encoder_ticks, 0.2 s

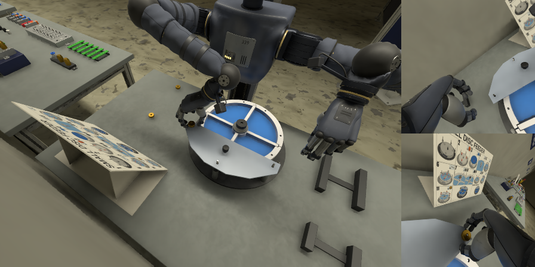R joints 114 2 -109 100 95 -102 153, 457 -10 132, 0 0 -100, 46 -89 0, 35, tips 15 22 124, 24 72 125, 6 72 125, -10 41 62, -21 39 57. L joints 109 85 -81 125 83 -83 41, 440 351 242, 0 0 -100, -100 0 0, 31, tips 15 -24 124, 24 -70 126, 6 -70 125, -10 -40 66, -22 -39 59. Torso joints 603. Base. Camera 815 230 641, -52 -30 -80, -51 86 1
3342,2071,803,3184,3129,884,3793,35,15,22,124,24,72,125,6,72,125,-10,41,62,-21,39,57,3284,3013,1122,3475,2995,1102,2515,31,15,-24,124,24,-70,126,6,-70,125,-10,-40,66,-22,-39,59,603,0,0,2048

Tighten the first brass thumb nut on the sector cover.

3364,2128,800,3299,3007,974,3619,36,15,21,124,24,72,125,6,72,125,-10,41,64,-22,39,59,3285,3012,1122,3475,2995,1101,2517,31,14,-24,124,24,-71,126,6,-69,125,-10,-41,66,-22,-40,59,603,0,0,2048
